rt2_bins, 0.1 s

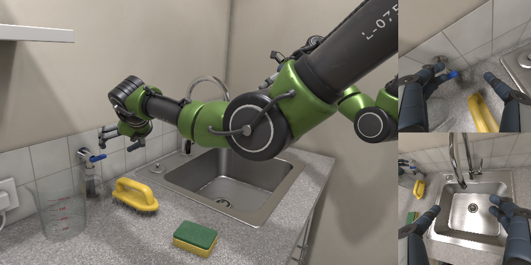R 534 -309 489, 65 24 -72, 19 -97 -16, 89, tips 0 -54 145, 12 52 147, -12 53 147. L 806 116 336, 74 0 -67, -37 -84 -41, 69, tips 0 45 145, 12 -43 147, -12 -39 147. Camera 197 566 630, 53 -78 -32, -82 -58 4

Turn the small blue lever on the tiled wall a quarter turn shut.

0 128 128 128 128 128 128 73 128 128 128 128 128 128 128 128 128 112 128 133 120 128 134 90 128 128 128 128 128 128 128 128 128
